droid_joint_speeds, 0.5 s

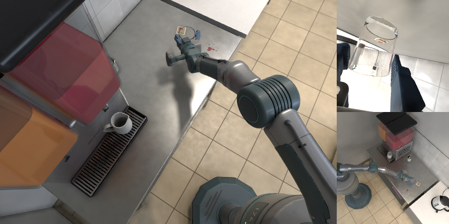R joints 34 81 53 11 -20 -8, 791 -539 66, 71 -57 -41, 62 78 0, 90. Torso joints 364. Camera 466 51 842, 19 -29 -94, -85 -53 -1

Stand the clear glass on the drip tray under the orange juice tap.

[0.00, 0.00, 0.00, 0.01, 0.01, -0.01, 0.22, 0.000]
